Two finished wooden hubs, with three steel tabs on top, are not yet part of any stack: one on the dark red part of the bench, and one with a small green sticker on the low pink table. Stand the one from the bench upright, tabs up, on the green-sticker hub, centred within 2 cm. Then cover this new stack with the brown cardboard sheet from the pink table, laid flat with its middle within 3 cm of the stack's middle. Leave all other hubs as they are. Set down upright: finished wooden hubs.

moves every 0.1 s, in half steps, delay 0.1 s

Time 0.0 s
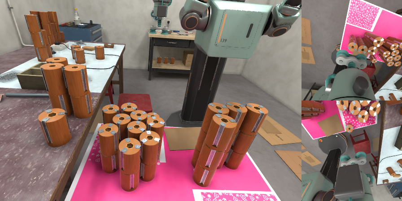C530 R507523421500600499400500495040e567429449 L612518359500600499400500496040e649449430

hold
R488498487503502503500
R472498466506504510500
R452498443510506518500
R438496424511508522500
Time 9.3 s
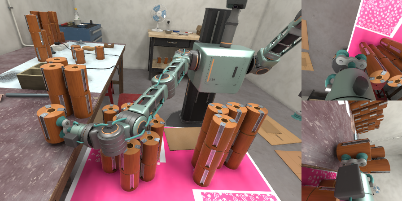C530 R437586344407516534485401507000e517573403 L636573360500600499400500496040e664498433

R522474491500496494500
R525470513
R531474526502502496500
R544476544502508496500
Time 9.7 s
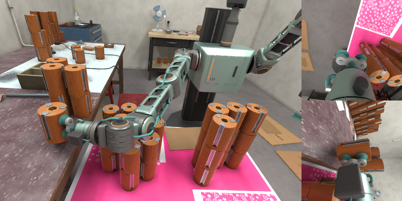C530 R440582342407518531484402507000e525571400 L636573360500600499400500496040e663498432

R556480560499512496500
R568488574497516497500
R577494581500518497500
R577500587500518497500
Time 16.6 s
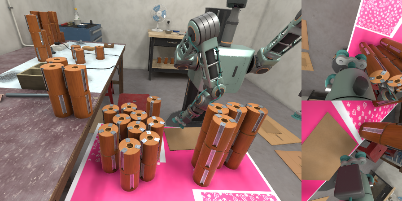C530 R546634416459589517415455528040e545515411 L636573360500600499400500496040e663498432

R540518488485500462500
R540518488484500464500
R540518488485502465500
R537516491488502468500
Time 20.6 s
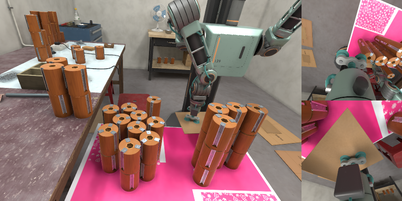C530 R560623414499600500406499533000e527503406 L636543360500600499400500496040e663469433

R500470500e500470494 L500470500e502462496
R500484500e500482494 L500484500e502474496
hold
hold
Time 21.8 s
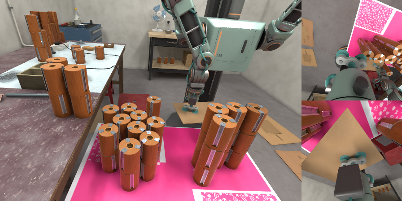C530 R552603411501600500404501527000e515483417 L636537360500600499400500496040e663462432

R427422481501496501500
R411444490500500503500
R398464502499504501500e417486584
R393482518499508501500e413504585
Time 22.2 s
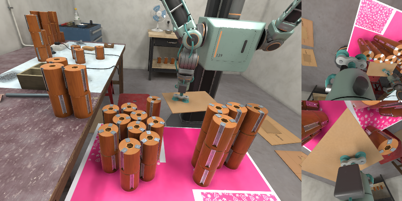C530 R537591409500600500403500526000e504475431 L637537360500600499400500496040e663462432

R392496532499510501500e421512586
R394500543500510503500e431514591
R399500549500510503500e439514594 L500498500
R409504546500510503500
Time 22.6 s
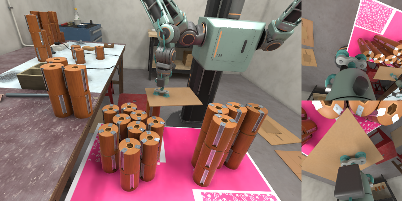C530 R512590418501600499406501533000e483478456 L636537360500600499400500496040e663462432

R423508539501508501500e477500558
R440516529e498490525
R461524519501504501500e510488496
R478530509e513494475
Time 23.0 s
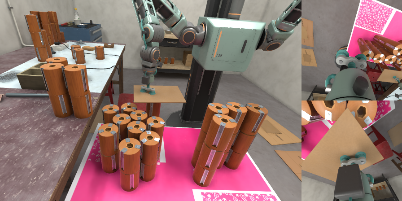C530 R500592424501600500407501536000e480478463 L636537360500600499400500496040e663462432

R490532504e513498467
R497528503e511502467
R500522500e507506475
R500516500
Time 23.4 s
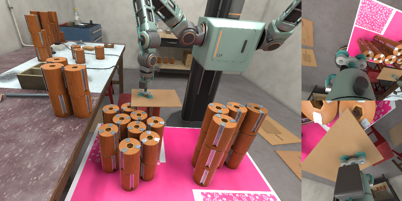C530 R498599425500600500407500537000e483478456 L636537360500600499400500496040e663462432

R500512500
R500508500
R500506500
hold
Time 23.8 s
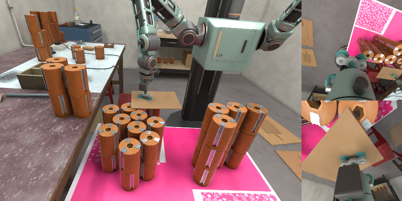C530 R498601424500600499407500537000e482479455 L636537360500600499400500496040e663462432

hold
hold
R500500500500500500530
hold
hold
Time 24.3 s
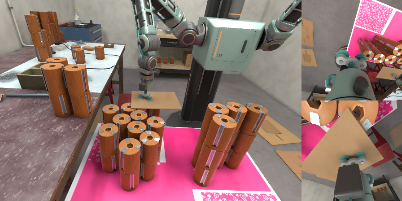C530 R498601425500600499407500537000e482479455 L636537360500600499400500496040e663462432

hold
hold
R500500500
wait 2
R500494500
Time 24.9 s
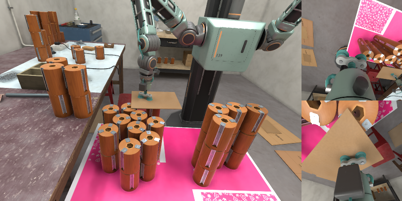C530 R498601424500600499407500537040e482479455 L636537360500600499400500496040e663462432

R500486500e514482498
R501470501e533460495
R504454504e554440495
R505440506e571426501
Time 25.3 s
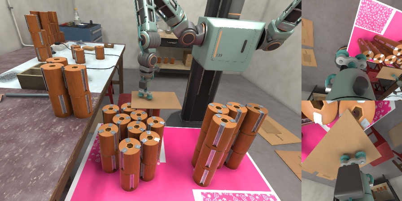C530 R498597425500600499407500538040e486475455 L636537360500600499400500496040e663462432

R509426510e584420514
R513422515501500499500e591422521
R517424519e595428523
R517440519e588444518
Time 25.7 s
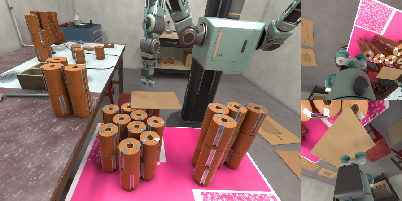C530 R500581427500600500407500537040e503459457 L636537360500600499400500496040e663462432

R515460516e570462507
R508478512e545480500
hold
hold
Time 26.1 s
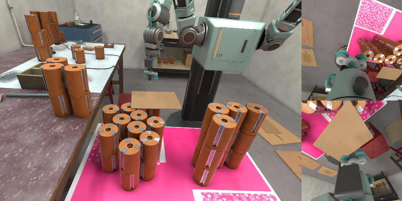C530 R503574430500600500407500537040e518450459 L636537360500600499400500496040e663462432

hold
hold
hold
hold
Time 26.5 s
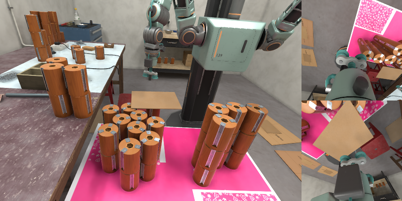C530 R503574430500600500407500537040e518449459 L636537360500600499400500496040e663462432

hold
hold
hold
hold
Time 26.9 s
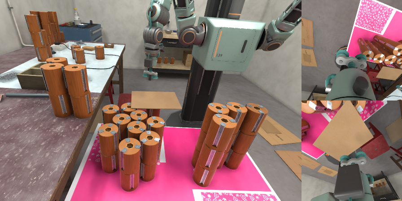C530 R502574430500600500407500537040e518450459 L636537360500600499400500496040e663462432

hold
hold
hold
hold
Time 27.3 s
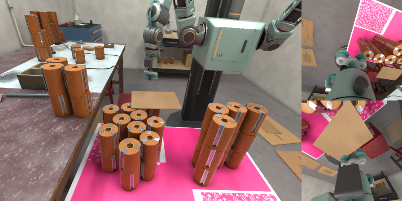C530 R503574430500600500407500537040e518450459 L636537360500600499400500496040e663462432

done
